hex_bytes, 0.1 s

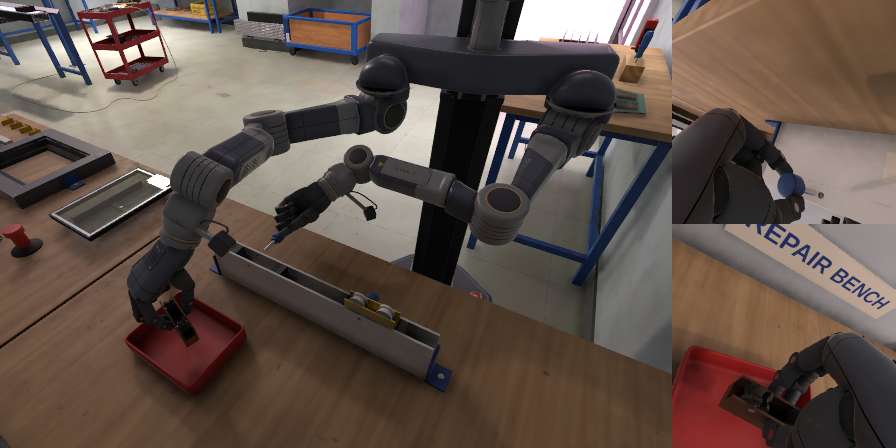R -279 487 349, 0 100 0, -76 0 -64, 17, tips 15 30 124, 25 61 126, 7 62 125, -10 42 56, -22 41 51. L -128 494 547, -55 -4 -84, 61 -71 -37, 7, tips 15 -32 124, 16 -63 125, 7 -45 63, -10 -43 56, -22 -42 51. Base. Camera 575, -2 65 76, 100 2 0

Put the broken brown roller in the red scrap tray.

7FE7F987C800800800FA0800800800800800800800800800800800800800800800800800800800800800FFF800800800800800800800800800800800800800800800800800800
